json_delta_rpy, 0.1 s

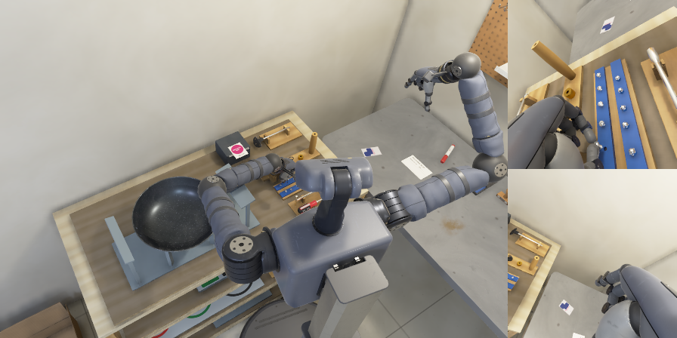R 374 -483 560, 0 0 -100, 100 0 0, 72, tips 15 -12 123, 15 106 124, 6 44 74, -10 40 66, -21 39 59. L 546 -141 49, 0 0 -100, -52 85 0, 0, tips 17 -36 106, 19 -53 108, 7 -45 64, -10 -43 57, -21 -42 52. Base. Camera -411 393 1478, 58 -23 -78, -35 -94 2

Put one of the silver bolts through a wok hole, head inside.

{"right": {"grip": 0.74}, "left": {"position": {"x": -1.3, "y": 7.5, "z": 16.2}, "rotation": {"roll": -0.1, "pitch": 1.2, "yaw": 2.5}}}
